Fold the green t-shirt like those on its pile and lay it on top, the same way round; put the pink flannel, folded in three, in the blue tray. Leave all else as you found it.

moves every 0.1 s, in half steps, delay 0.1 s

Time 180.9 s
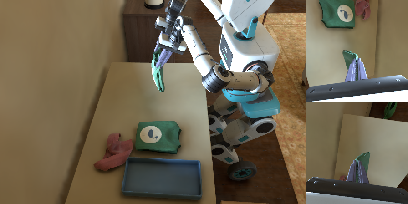C546 R497694535459590487591542504007e556638612 L498694502457590508410457496007e552654428

hold
L500500500500502500500
hold
hold
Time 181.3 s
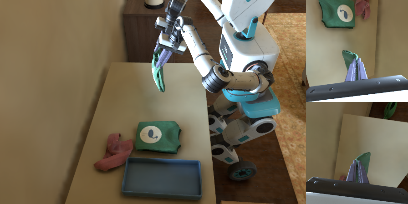C546 R497694535459590487591542504007e556638612 L498694502457590508410457496007e552654428

hold
hold
hold
hold
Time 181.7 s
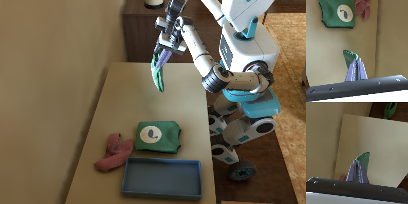C546 R497694535459590487591542504007e556638612 L498694502457590508410457496007e552654428

hold
hold
hold
hold
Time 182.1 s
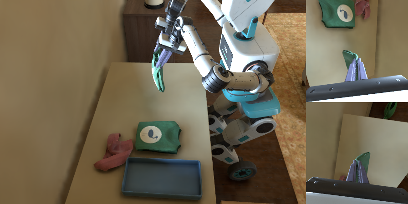C546 R497694535459590487591542504007e556638612 L498694502457590508410457496007e552654428

hold
hold
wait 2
B499500500
B491500500
